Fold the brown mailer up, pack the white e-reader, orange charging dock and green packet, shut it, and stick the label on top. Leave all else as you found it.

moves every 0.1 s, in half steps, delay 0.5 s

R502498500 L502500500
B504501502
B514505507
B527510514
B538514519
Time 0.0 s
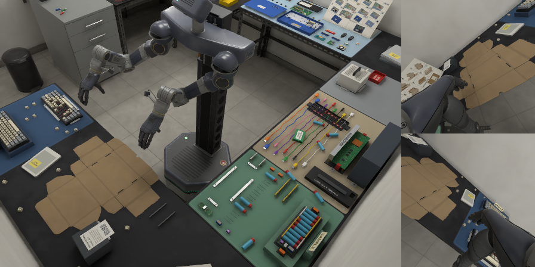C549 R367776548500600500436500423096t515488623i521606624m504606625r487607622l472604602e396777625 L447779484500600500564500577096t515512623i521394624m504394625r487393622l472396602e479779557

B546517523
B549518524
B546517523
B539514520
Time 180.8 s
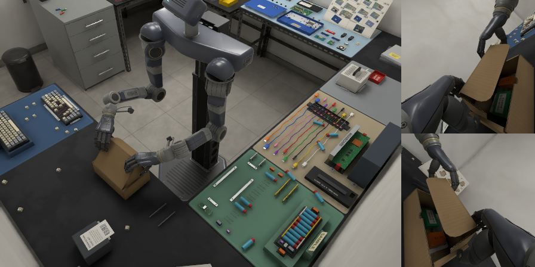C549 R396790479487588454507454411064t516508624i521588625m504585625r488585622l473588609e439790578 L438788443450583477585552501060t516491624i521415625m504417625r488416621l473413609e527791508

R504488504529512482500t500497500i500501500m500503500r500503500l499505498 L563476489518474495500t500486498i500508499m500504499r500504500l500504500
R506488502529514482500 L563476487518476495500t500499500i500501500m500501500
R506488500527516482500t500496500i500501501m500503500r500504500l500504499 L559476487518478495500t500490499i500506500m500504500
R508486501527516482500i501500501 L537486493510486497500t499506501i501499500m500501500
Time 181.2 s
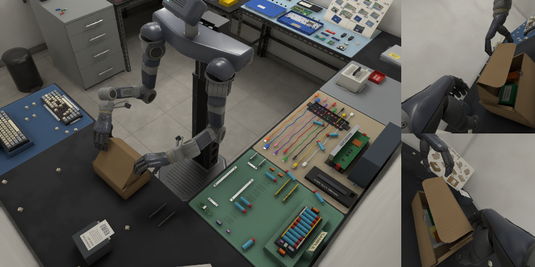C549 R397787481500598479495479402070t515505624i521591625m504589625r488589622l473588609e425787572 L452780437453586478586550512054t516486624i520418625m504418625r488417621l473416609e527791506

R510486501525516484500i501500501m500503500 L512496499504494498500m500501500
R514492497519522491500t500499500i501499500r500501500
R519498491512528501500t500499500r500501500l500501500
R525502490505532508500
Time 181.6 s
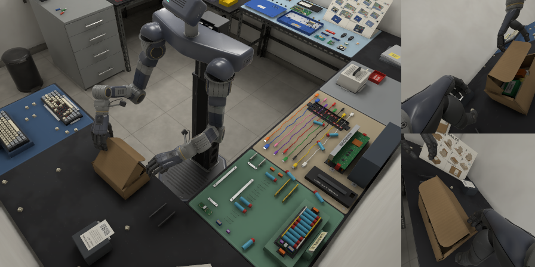C549 R398785482513599500483502402076t515502625i520594625m504592625r488592622l473591609e414782564 L466775434460590482583544534043t516479624i520422625m504421625r488421621l473420609e526791504

R527504488503534512500i501500500r500501500l500501500 L502498502
R527506486505534512500
R523510482505532512500
R514518475501522512500
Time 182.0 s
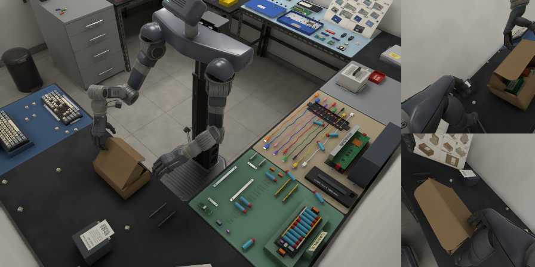C549 R401783481521597511466518408080t515499625i521595625m504594625r488594622l473596607e410778557 L467775433461591483583542538047t515484624i521422625m504422625r488421621l473420609e526791504

R506528468497512512500m501499500
R500532468497508510500i500499500
R500532468495506510500
R504532476491506511500
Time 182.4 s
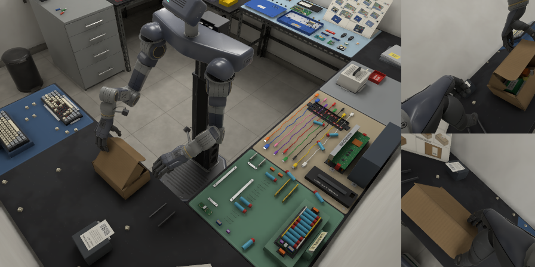C549 R405784477515598510442516420081t515499625i521595625m504596625r488595622l473596606e413778554 L467775433461591483583542537047t514484624i521422625m504422625r488421621l473420609e526791503

R505530488489504515500
R508528499485502515500t501503500
R511528507483500515500
R511526509487498511500t502504500i500499500
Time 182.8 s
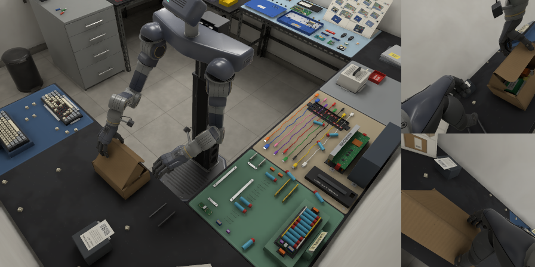C549 R405790470507600506435509425083t514497624i521595625m504595625r488595622l473596606e415779552 L467775433461591483583542537047t514484624i521422625m504422625r488421621l473420609e526791503

R509524509494498506500t502501501i500502501m500501501r500503500l500502499
R507518509500498498500
R508512507507498492500t502500501i500502500m500501501r500503500l500502499
R506508506511500489500t501499501i500502500m500501501r500503500l499502499
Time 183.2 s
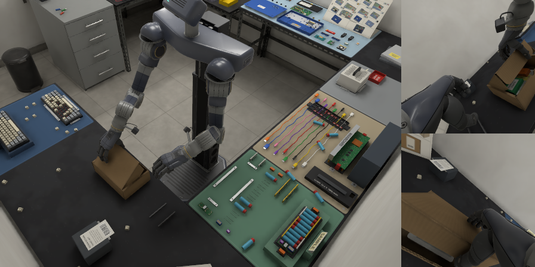C549 R406794468497600497432496426084t514497624i521595625m504596625r488595622l473596606e421784559 L467775433461591483583542537047t514484624i521422625m504422625r488421621l473420609e526791503

R507508509511500487500t501496500i500504500m500503501r500505500l499504498
R507510509511498489500i500503500
R507512509509498493500t500496499i500504499m501503501r500505500l500504498
R507514509509498493500t499497499
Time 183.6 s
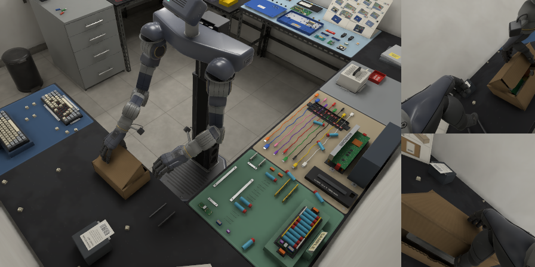C549 R407797470493599492433489426088t515496624i521599626m504599625r488598622l473598606e423785562 L467775434461591483583542537047t514484624i521422625m504422625r488421621l473420609e526791503

R507518511509498493500t499497499i500503499m501501501r500503500l500502499
R507524511509498493500t499498499r500502500
R509532511i501500500m501497502
R507536511511500491500i501498501m501494502e496500504
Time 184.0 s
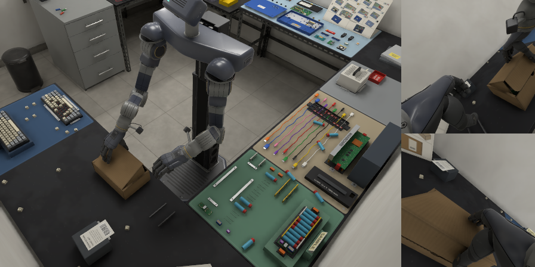C549 R409796471498600497433496426096t516492624i521604625m503605625r487603622l472602604e422784560 L467775433461591483583542537047t514484624i521422625m504422625r488421621l473420609e526791503

R505538508515500489500i501496501m501492502
R504538506i501494502m501489503r500497501
Ri500493502m501488503
R505538508513498487500i500492503m501487504r500497501
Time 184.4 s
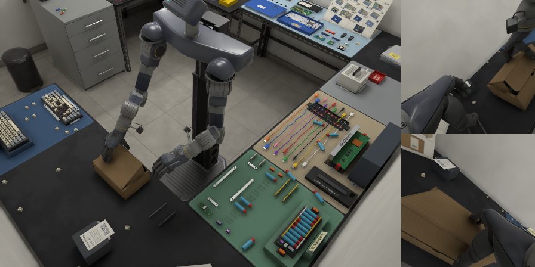C549 R409797472499600498433498426096t515488623i521610623m504612624r487608621l472604602e423785561 L467775434461591483583542537047t514484624i521422625m504422625r488421621l473420609e526791503

Ri500492503m501486504r500497501
Ri500490503m501485504r500497501
Ri500488504m501484505r500497501
Ri500487504m501483505r500497501 L496500498
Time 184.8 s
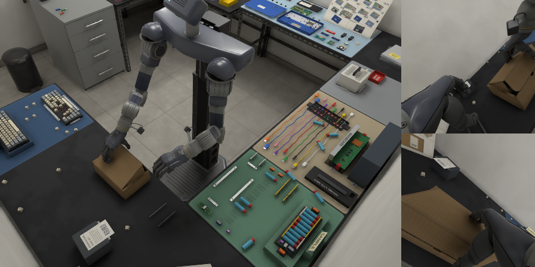C549 R410797472497600498433497426096t515488623i521610622m504613623r488609621l472604602e422784561 L467775434461591483582542537047t514484624i521422625m504422625r488421621l473420609e526791503

Ri500485504m501483505r500497501 L496502498
Ri500484504m500482504 L496502498
Ri500484504m500482504
Rm500482504
Rm501481504
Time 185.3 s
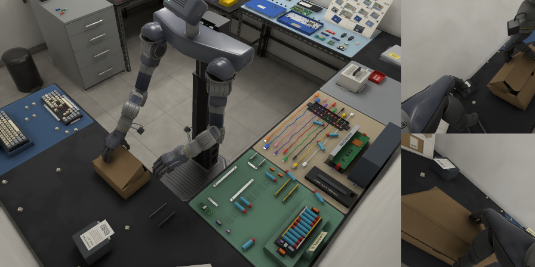C549 R409797471497600497433496426096t515488623i521608623m504611624r488607621l472604602e422785561 L467775434461591483583542537047t514484624i521422625m504422625r488421621l473420609e526791503

Rr499500500
Rm500480503
hold
Rm500480503r500501500
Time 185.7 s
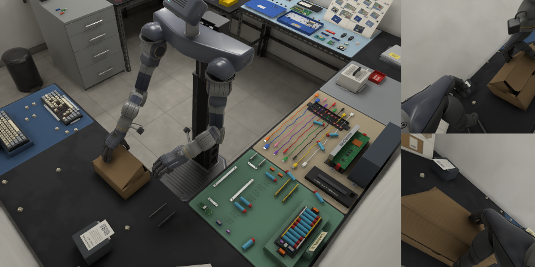C549 R409797471497600497433496426096t515488623i521606624m504609625r488605622l472604602e422785561 L467775433461591483583542537047t514484624i521422625m504422625r488421621l473420609e526791503

Rm500479503
hold
hold
Rm501478503
hold
hold
Rm500477503
hold
hold
Rm500476503
hold
hold
hold
Rm500475502
hold
hold
Rm500474502
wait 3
Rm500473502
